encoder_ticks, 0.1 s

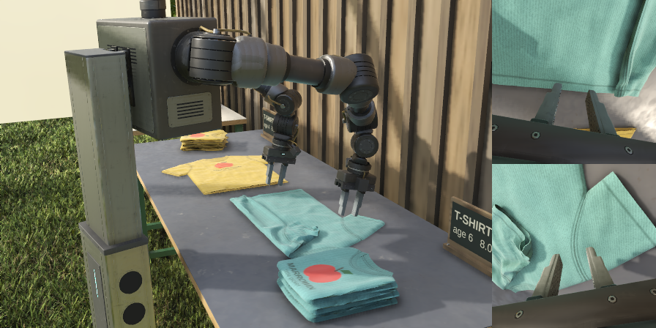R joints 81 13 -126 64 -57 20 -112, 539 -202 59, -22 5 -97, 95 -23 -23, 36. L joints 79 7 -120 61 -66 13 43, 529 160 59, -21 5 -98, -95 24 22, 36. Torso joints 867. Base. Camera -521 -1296 673, 52 81 -29, 84 -55 -3
2972,2200,612,2774,1403,2277,779,36,2944,2129,679,2745,1297,2200,2536,36,867,0,0,2048

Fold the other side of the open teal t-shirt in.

2984,2185,599,2725,1406,2285,758,41,2956,2106,675,2689,1303,2213,2511,41,867,0,0,2048
